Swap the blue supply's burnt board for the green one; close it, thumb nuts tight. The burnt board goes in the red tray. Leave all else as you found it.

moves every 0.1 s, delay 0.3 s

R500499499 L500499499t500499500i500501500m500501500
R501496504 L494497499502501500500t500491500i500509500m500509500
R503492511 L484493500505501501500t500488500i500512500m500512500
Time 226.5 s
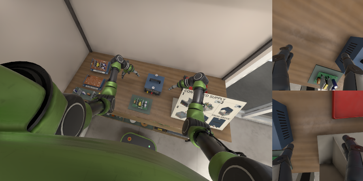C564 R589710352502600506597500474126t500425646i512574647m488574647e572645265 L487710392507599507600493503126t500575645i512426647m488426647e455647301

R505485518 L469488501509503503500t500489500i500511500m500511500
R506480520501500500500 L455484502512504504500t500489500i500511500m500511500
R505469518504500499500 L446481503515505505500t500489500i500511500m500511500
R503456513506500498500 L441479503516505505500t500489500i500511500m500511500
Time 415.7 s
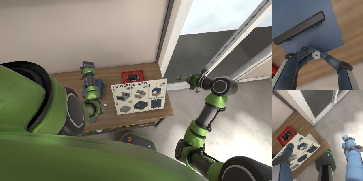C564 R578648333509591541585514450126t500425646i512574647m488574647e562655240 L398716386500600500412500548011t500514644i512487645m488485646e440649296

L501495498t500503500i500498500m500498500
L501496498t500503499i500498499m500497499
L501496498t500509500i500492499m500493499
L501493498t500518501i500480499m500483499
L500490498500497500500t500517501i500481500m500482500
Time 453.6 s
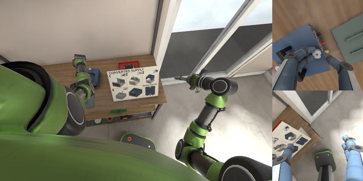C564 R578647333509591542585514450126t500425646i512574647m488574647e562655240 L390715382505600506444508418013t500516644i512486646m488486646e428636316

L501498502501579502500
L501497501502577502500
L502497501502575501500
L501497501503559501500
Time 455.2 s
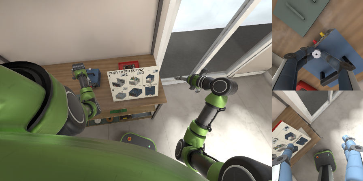C564 R578648333509591542585514450126t500425646i512574647m488574647e562655240 L389715383505600495427507568017t500517644i512483647m488482647e435649295

L500498498500426501500
L500498497499425501500i500498500m500498500
L500498497499425501500t500502501
L500499496499425501500
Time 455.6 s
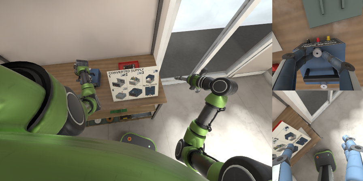C564 R578648333509591542585514450126t500425646i512574647m488574647e562655240 L390714383508600501400508499022t500520644i512481646m488480647e434645303

L500499496499425501500
L501498496499425500500
L502498497499425499500i500499500
L502498497499425499500t500501500
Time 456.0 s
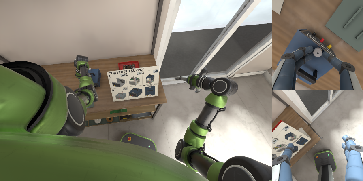C564 R578648333509591542585514450126t500425646i512574647m488574647e562655240 L390715383504600507435508424025t500521645i512480646m488479647e430638313

L502498497499425499500
L502498497499425499500
L502498498499425498500
L502498499500425498500
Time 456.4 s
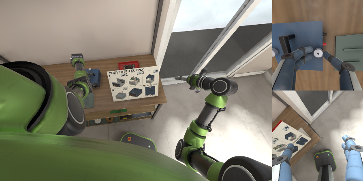C564 R578648333509591542585514450126t500425646i512574647m488574647e562655240 L390714383498600508514509401027t500522645i512479646m488479647e423630321

L502498499500425499500
L502498499501425499500
L502498499501425499500
L502499499501425499500
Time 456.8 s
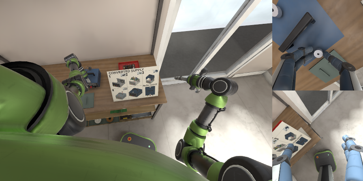C564 R578648333509591542585514450126t500425646i512574647m488574647e562655240 L390714383493600504583508445027t500523645i512479646m488479647e419630318

L501499500501425499500
L501499500502425499500
L500501499504425497500
L500502499507429495500
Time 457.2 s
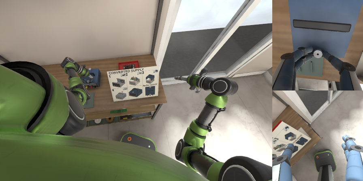C564 R578648333509591542585514450126t500425646i512574647m488574647e562655240 L390714383492600497596508526027t500523645i512479646m488479647e422639308

L500502499507449496500
L500500499505471498500
hold
hold
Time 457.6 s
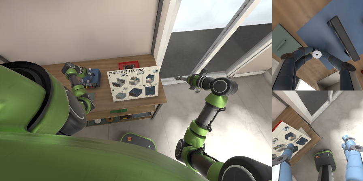C564 R578648333509591541585514450126t500425646i512574647m488574647e562655240 L390715383499600498550502587027t500523645i512479646m488479647e428646297

L500500499501500500500
hold
hold
hold
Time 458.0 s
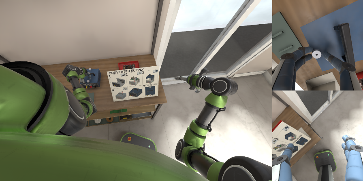C564 R578648333509591542585514450126t500425646i512574647m488574647e562655240 L390715383500600500541500591027t500523645i512479646m488479647e429647295

Lt500496500i500504500m500505500
L501499498500501501500
L501499499500502501500t500496500i500504500m500505500
Lt500496500i500504500
L501499499500504500500t500496500i500504500m500500499
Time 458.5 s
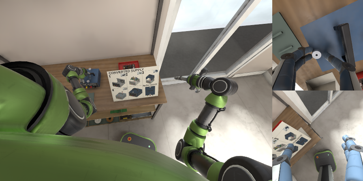C564 R578648333509591542585514450126t500425646i512574647m488574647e562655240 L390715383500600500541500591024t500521645i512480646m488480647e429647295

L501499499500509500500t500496500i500504500
L501499498500528500500t500489496i500508497m500512496
L501499498500548500500t500479489i500516493m500521492
L501499498500563500500t500474485i500520490m500525490
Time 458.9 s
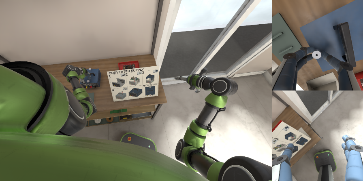C564 R578648333509591542585514450126t500425646i512574647m488574647e562655240 L390715383500600500544500590017t500517645i512484647m488482647e429647296

L501498498500569499500t500473484i500520490m500524489
L500497497500571499500t500470482i500522489m500527487
L500497497500572499500t500468479i500524488m500530485
L500497497499573500500t500466478i500525487m500531484
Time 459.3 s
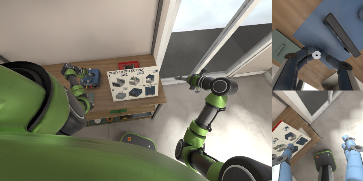C564 R578648333509591542585514450126t500425646i512574647m488574647e562655240 L390716383498600500583501556012t500515644i512487645m488484646e422641304

L500497497499573501500
L500496497500573503500t500467478
L499496497502573503500
L499496498501573502500
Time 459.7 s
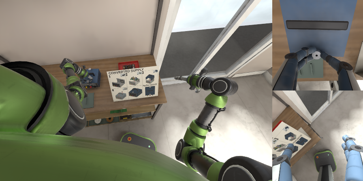C564 R578648333509591542585514450126t500425646i512574647m488574647e562655240 L390716383498600501597502478011t500514644i512488645m488484646e416629318

L499496499499573501500
L499496500496573500500
L499496500495572500500
L499496501495565501500
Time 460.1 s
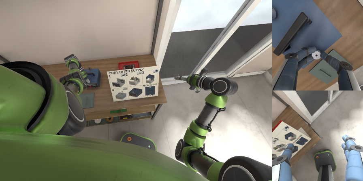C564 R578648333509591542585514450126t500425646i512574647m488574647e562655240 L390716382498600505550505414011t500514643i512488645m488484646e420625324

L500497501497556502500
L500497501499550502500
L500497501500547501500
L500497501500546501500
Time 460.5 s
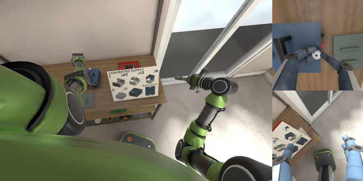C564 R578648333509591542585514450126t500425646i512574647m488574647e562655240 L390716382501600501475501403011t500515643i512488645m488485646e426628324

L500497501500546501500
L501497501500546501500
L501497501501546501500
L501497502501546501500
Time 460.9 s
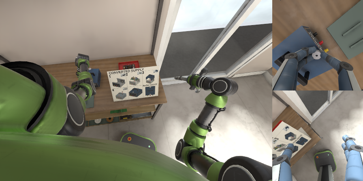C564 R578647333509591542585514450126t500425646i512574647m488574647e562655240 L390716382501600500430501429011t500515643i512488645m488485646e431637315

L501497502501546502500
L501497502501546502500
L501497502501544501500
L501497502501533501500
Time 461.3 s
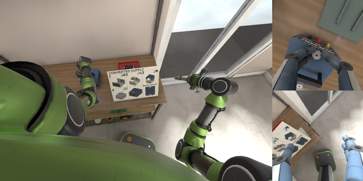C564 R578648333509591541585514450126t500425646i512574647m488574647e562655240 L390716382501600499404501472011t500515643i512488645m488485646e435643306

hold
hold
hold
hold
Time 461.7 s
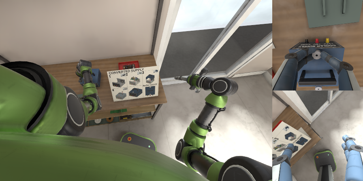C564 R578648333509591542585514450126t500425646i512574647m488574647e562655240 L390716382501600499401501515012t500515643i512487645m488485646e437647300

hold
L502497500501508501500
L502497500501515501500
L502497500501520501500
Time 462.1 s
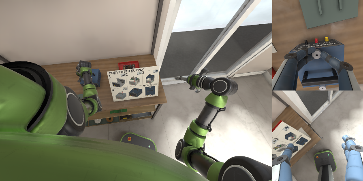C564 R578648333509591542585514450126t500425646i512574647m488574647e562655240 L389716382500600499402500519012t500515643i512487645m488486646e437647299

L501497500501521500500t500466479i500527486m500528485
L501497499501515500500
L501497499501509500500i500529485m500526486
hold
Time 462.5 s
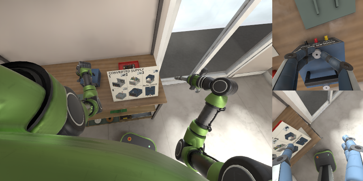C564 R578648333509591541585514450126t500425646i512574647m488574647e562655240 L390716383500600499405500531011t500515643i512486645m488487645e437648297

hold
hold
hold
L501496498t500482491i500516493m500514494
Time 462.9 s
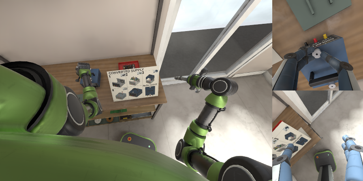C564 R578648333509591541585514450126t500425646i512574647m488574647e562655239 L390716383500600499409500542011t500515643i512485646m488488645e437649295

Lt500499500i500501500m500501500
L501495498t500501500i500499500m500499500
L501495499t500502500i500497500m500498500
L501495499t500502499i500497499m500497499
L501495499t500508500i500491500m500490499
L500493499t500520501i500483501m500479500
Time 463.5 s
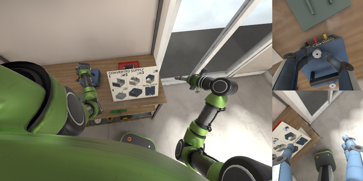C564 R578648333509591541585514450126t500425646i512574647m488574647e562655239 L390715382500600500410500543017t500518644i512483646m488485646e437649295

L500491499t500520502i500482501m500479501
L500487499t500513501m500486501
L501483498i500493500
L502472496503500502500m500498500
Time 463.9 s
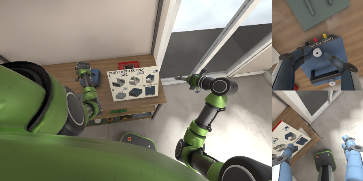C564 R578648333509591542585514450126t500425646i512574647m488574647e562655240 L390713383500600500410500543048t500534645i512469647m488468646e437649295

L505462492506500503500
L510455483514500507500
L514453475521500511500
L516456470524500513500
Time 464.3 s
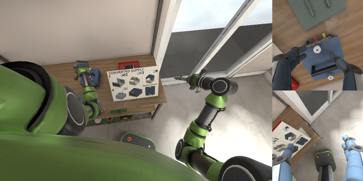C564 R578648333509591541585514450126t500425646i512574647m488574647e562655240 L390705382498600503410497543059t500539645i512463647m488462647e439650292

L515460471523500512500
L512469477519500509500
L508479485514500507500
L504488492
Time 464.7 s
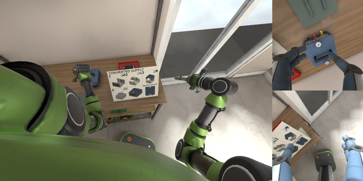C564 R578648333509591542585514450126t500425646i512574647m488574647e562655240 L394691375486595526411476540059t500539645i512463647m488462647e446656273

hold
hold
hold
hold
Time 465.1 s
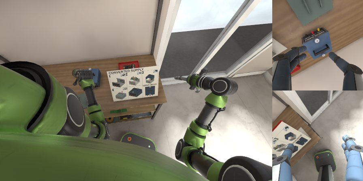C564 R578648333509591542585515450126t500425646i512574647m488574647e562655241 L396686372481591537413467537059t500539645i512463647m488462647e450656265

hold
hold
hold
hold
